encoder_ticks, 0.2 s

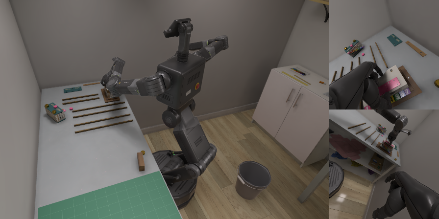R joints 39 102 -56 118 118 -41 -47, 324 -382 966, 0 0 -100, 64 77 0, 59, tips 15 -4 124, 15 97 125, 6 43 74, -10 40 66, -22 39 59. L joints 66 5 -66 63 26 -98 111, 603 57 909, 9 -18 -98, -50 -86 11, 32, tips 15 -15 111, 15 -79 114, 6 -44 65, -10 -42 57, -22 -41 52. Torso joints 336. Base. Camera -594 1000 1811, 45 -66 -61, -80 -60 6
2490,3204,1412,3394,3388,1583,1518,59,15,-4,124,15,97,125,6,43,74,-10,40,66,-22,39,59,2798,2109,1298,2767,2346,931,3306,32,15,-15,111,15,-79,114,6,-44,65,-10,-42,57,-22,-41,52,336,0,0,2048

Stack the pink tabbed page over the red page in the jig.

2490,3204,1412,3394,3388,1583,1518,59,15,-4,124,15,97,125,6,43,74,-10,40,65,-21,39,59,2794,2110,1297,2761,2343,939,3304,29,15,-17,111,16,-77,114,6,-45,65,-11,-42,58,-21,-40,53,336,0,0,2048
